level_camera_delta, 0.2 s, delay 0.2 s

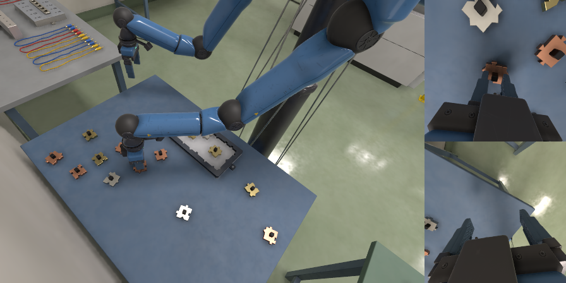R -282 664 847, 1 100 0, 4 0 100, 94. L -187 755 405, 0 100 0, -23 0 97, 28. Base. Camera 791, 10 81 57, 99 -12 0

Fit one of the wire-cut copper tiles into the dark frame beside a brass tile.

R500500500 L501509500500500500495 B500500500
